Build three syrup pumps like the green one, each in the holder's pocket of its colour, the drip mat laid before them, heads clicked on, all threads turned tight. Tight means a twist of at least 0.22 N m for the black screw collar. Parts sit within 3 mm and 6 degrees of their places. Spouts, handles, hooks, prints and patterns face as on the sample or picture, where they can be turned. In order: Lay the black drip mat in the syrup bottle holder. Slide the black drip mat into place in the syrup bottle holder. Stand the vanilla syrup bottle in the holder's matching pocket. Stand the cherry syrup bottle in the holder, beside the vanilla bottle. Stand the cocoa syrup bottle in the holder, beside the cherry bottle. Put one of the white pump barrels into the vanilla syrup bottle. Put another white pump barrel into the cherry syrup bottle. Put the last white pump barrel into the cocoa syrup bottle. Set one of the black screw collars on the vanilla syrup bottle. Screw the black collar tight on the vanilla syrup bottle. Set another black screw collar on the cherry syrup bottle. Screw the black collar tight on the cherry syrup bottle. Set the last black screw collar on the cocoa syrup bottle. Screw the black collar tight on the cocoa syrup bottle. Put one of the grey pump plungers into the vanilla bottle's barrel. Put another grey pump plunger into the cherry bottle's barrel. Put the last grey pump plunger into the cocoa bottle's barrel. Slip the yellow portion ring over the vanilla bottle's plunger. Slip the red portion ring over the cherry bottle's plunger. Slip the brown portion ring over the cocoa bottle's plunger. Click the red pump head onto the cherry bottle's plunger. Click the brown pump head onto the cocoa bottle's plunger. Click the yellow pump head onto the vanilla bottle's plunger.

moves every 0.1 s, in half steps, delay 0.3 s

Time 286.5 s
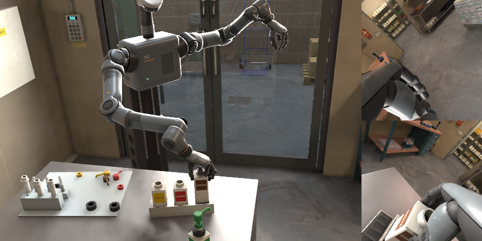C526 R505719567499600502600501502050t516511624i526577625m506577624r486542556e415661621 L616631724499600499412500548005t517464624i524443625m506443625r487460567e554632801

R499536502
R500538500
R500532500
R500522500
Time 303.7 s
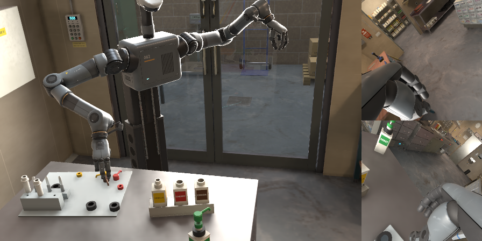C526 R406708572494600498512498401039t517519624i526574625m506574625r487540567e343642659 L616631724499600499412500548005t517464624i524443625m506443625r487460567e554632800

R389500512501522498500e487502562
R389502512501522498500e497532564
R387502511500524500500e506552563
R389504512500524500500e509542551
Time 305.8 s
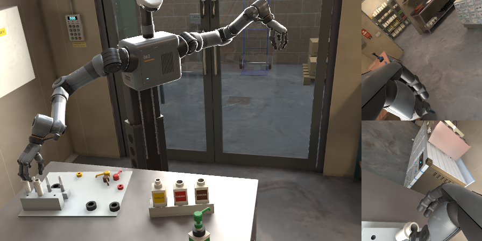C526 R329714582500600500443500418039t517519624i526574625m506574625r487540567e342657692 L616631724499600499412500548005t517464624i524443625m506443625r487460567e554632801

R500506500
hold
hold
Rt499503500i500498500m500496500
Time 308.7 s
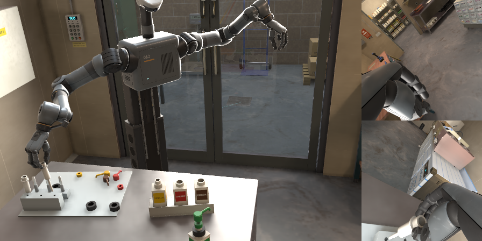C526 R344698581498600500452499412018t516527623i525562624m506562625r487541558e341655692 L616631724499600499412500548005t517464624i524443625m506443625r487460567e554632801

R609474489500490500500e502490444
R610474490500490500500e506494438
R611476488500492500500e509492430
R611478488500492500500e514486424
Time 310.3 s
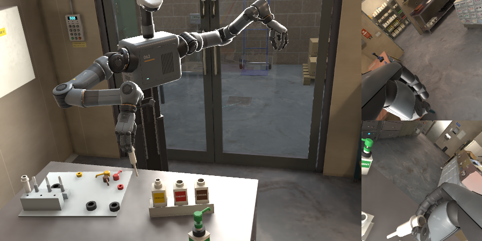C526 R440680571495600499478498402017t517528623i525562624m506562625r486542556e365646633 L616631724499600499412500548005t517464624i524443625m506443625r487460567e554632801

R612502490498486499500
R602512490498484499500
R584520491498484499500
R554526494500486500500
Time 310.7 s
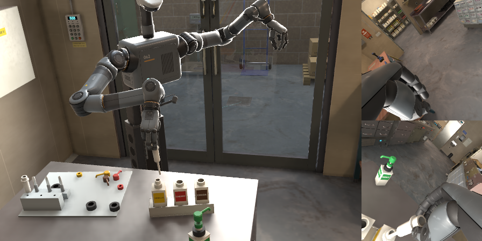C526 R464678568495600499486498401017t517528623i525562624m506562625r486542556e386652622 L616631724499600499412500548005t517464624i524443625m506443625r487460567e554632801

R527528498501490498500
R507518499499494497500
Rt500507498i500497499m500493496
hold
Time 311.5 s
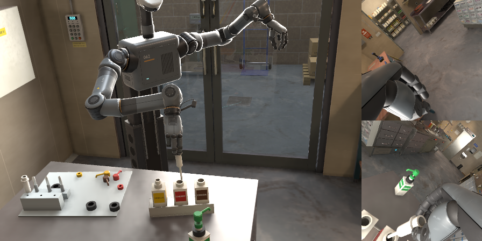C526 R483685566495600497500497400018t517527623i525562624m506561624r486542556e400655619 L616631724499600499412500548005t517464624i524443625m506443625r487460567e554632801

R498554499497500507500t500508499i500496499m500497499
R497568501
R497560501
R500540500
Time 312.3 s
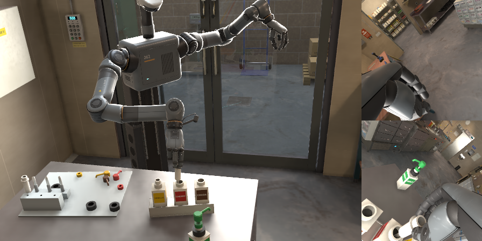C526 R483701566490599496501496400017t516528624i525562625m506560623r486542556e401659621 L616631724499600499412500548005t517464624i524443625m506443625r487460567e554632800

hold
R498498499500500494500
R497498501503500488500
R497500501504500486500
R497500501502500490500
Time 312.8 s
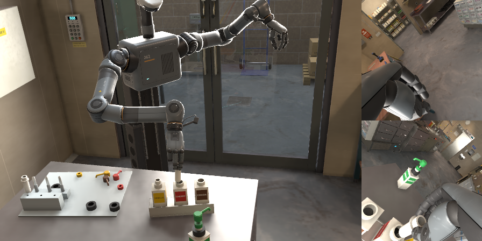C526 R483702566490599495500495400017t516528624i525562625m506560623r486542556e400660621 L616631724499600499412500548005t517464624i524443625m506443625r487460567e554632800

R498498499500500494500
R500500500
hold
hold
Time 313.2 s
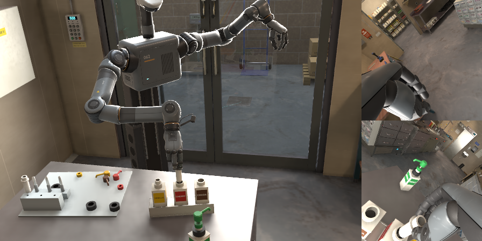C526 R483702567498600497500497400017t516528624i525562625m506560623r486542556e397660622 L616631724499600499412500548005t517464624i524443625m506443625r487460567e554632801

R500504500
R500508500
R499510502
R499514502e498498499
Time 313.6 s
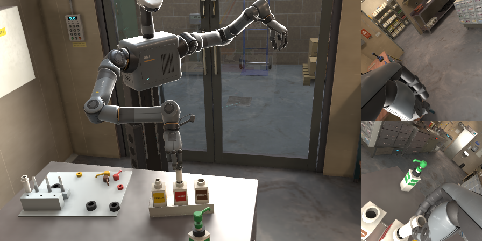C526 R483702566499600497500497400017t516528624i525562625m506560623r486542556e397661622 L616631724499600499412500548005t517464624i524443625m506443625r487460567e554632800

R500526500
R501540498
R500552500
R499556502
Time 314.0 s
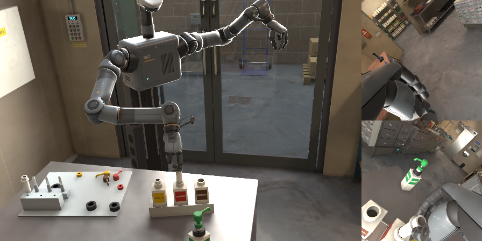C526 R483704567499600497500497400017t516528624i525562625m506560623r486542556e397661622 L616631724499600499412500548005t517464624i524443625m506443625r487460567e554632801

R499546502
R499534502t501509498m500497500
R500518500
hold
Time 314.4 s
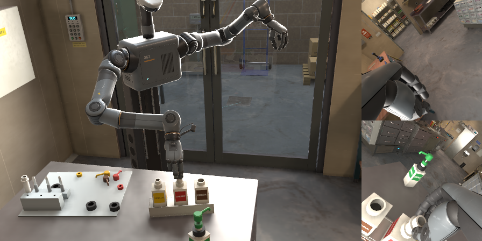C526 R483714567499600497500497400017t516528624i525562625m506560623r486542556e397664624 L616631724499600499412500548005t517464624i524443625m506443625r487460567e554632800

hold
Rt502510497i500494498m500496498
Rt501508498i500496499m500497499
Rt500503500i500499500m500499500
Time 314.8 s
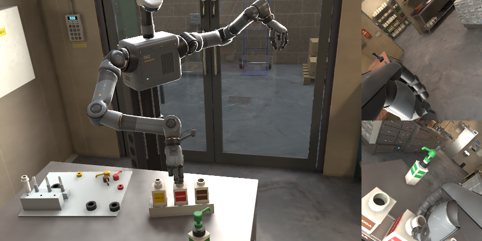C526 R483718567499600497500497400017t516528624i525562625m506560624r486542556e398666625 L616631724499600499412500548005t517464624i524443625m506443625r487460567e554632800

Rt499500500i500501500m500501501
Rt500499500i500502500m500502501
Rt500498500i500502500m500503501
Rt500498500i500503500m500504500
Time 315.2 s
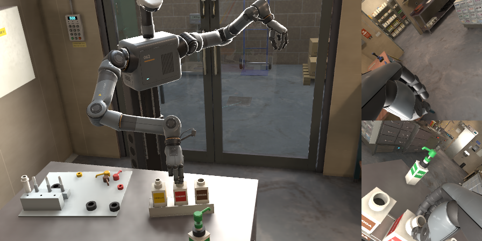C526 R483719567499600497500497400017t517527624i525562625m506559623r486542556e398666625 L616631724499600499412500548005t517464624i524443625m506443625r487460567e554632801

Rt500495500i501506500m500509501r500499502
Rt500492500i501509500m500516501r500499505
Rt500494500m500517501r500499505
Rt500498500m500515501r500499505
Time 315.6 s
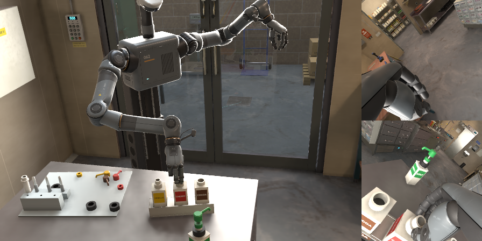C526 R483719567499600497500497400021t516525624i525565625m506561623r486542556e398666625 L616631724499600499412500548005t517464624i524443625m506443625r487460567e554632801

Rm500505501r500499505
Rm500497501r500499505
Rm500495500
R499496502m500496500
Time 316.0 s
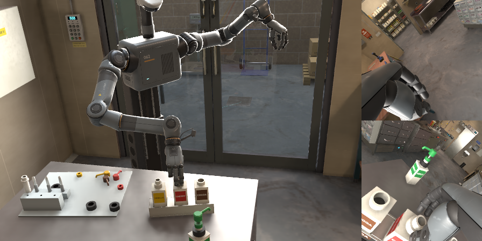C526 R483719567499600497500497400040t516519624i526573625m506578624r487541561e398666625 L616631724499600499412500548005t517464624i524443625m506443625r487460567e554632801

R500492500501502498500
R498478499501504498500
R491466501500510500500
R468468504500522500500e486490496
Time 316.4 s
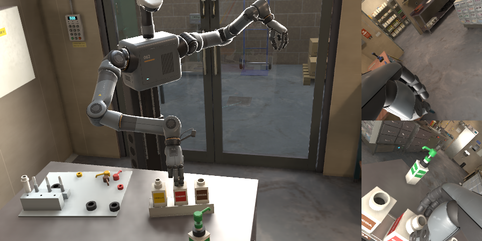C526 R483719567499600497500497400038t516520624i526574625m506575625r487540566e398666625 L616631724499600499412500548005t517464624i524443625m506443625r487460567e554632800

R442478509500532500500
R413488511502534501500
R394492515502532501500
R387494516502528501500
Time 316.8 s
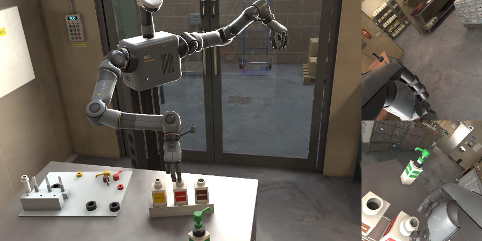C526 R480713567500600497491497400038t516520624i526574625m506574625r487540566e396664624 L616631724499600499412500548005t517464624i524443625m506443625r487460567e554632801

R387496516500526500500e420480530
R387496516499522502500e420470532
R385496515501522503500e420466536
R388498514502520501500e423462539
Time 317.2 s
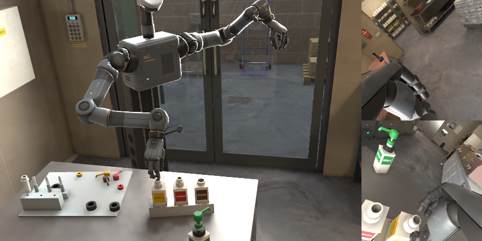C526 R459711570499600498468498405038t516520624i526574625m506574625r487540566e383663629 L616631724499600499412500548005t517464624i524443625m506443625r487460567e554632800

R390500515502520501500e427454541
R387500516502518501500
R387498516500518500500
R387498516500518500500
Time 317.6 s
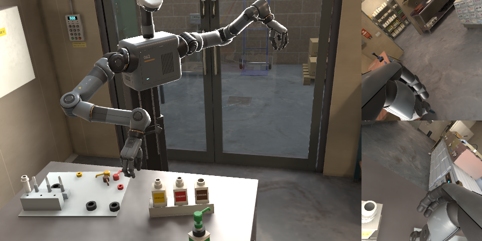C526 R435710573499600498453498412038t516520624i526574625m506574625r487540566e365656637 L616631724499600499412500548005t517464624i524443625m506443625r487460567e554632800

R387500516502518501500
R389500517501518503500
R387502516499518502500
R387502516500518500500
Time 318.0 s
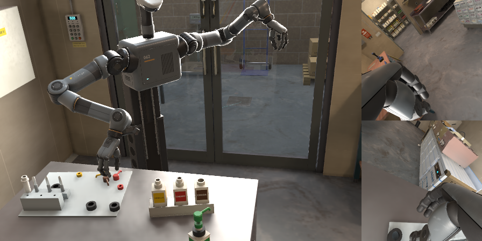C526 R411709577499600498442498419038t516520624i526574625m506574625r487540566e351644647 L616631724499600499412500548005t517464624i524443625m506443625r487460567e554632800

R385502515502518501500
R387502516501518503500
R387502516499520502500
R387502516499520502500e489526569
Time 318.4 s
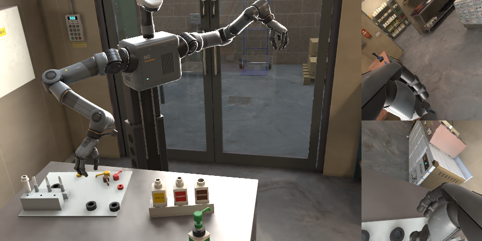C526 R387709580499600499432499427038t516520624i526574625m506574625r487540566e342637661 L616631724499600499412500548005t517464624i524443625m506443625r487460567e554632800

R390502515500518500500e497540566
R387502516500520500500e503546562
R390502515499522502500e509550551
R390504515499522502500e509536536
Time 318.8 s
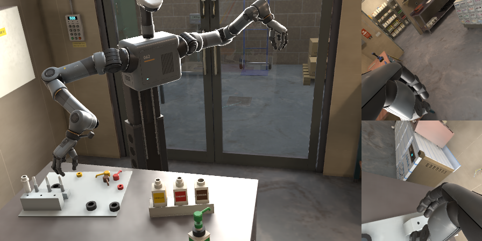C526 R362709583499600499422498437038t516520624i526574625m506574625r487540566e338640676 L616631724499600499412500548005t517464624i524443625m506443625r487460567e554632801

R389506517500524500500
R389506517502528501500
R396506515500532500500
R416504510500532500500
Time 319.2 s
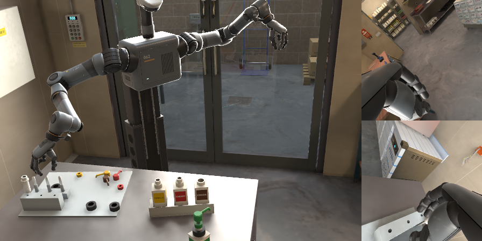C526 R338710587499600499413499450038t516520624i526574625m506574625r487540566e339649688 L616631724499600499412500548005t517464624i524443625m506443625r487460567e554632801

R440506508500528500500e502502486
R468504504499522502500
R488502502499516502500
R497500501
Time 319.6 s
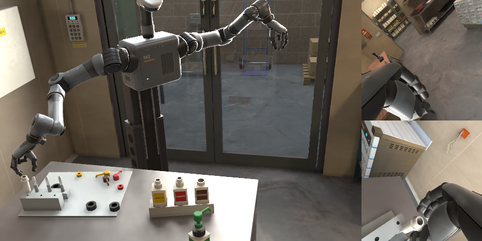C526 R316711590500600500404500470038t516520624i526574625m506574625r487540566e339651689 L616631724499600499412500548005t517464624i524443625m506443625r487460567e554632800

hold
hold
R500520500502500501500
R500540500
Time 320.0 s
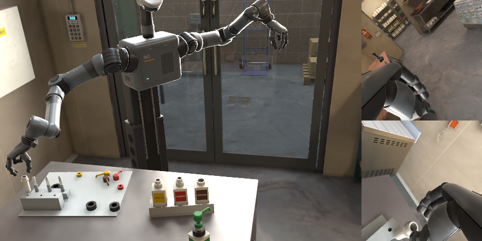C526 R312712591499600499402499482038t516520624i526574625m506574625r487540566e340651686 L616631724499600499412500548005t517464624i524443625m506443625r487460567e554632801

R500542500
R502532501
R502518501
hold
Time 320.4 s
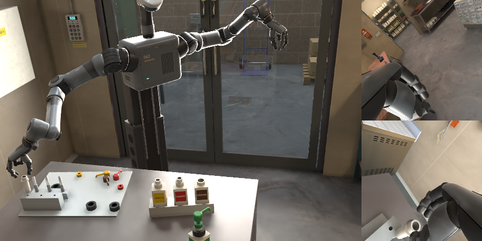C526 R312716591499600500402499482038t516520624i526574625m506574625r487540566e340653685 L616631724499600499412500548005t517464624i524443625m506443625r487460567e554632801

hold
hold
Rt500503500i500497500m500497500
Rt500506500i499495500m500495500
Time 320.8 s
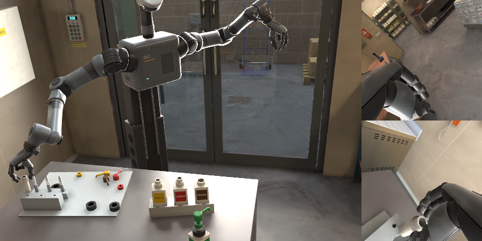C526 R312720591499600500402499482038t516520624i526574625m506574625r487540566e341654685 L616631724499600499412500548005t517464624i524443625m506443625r487460567e554632801

Ri499495500m500495500
Rt500506500i499494500m500495500
Rt500505500i499494500m500495500
Rt500505500i499494500m500495500
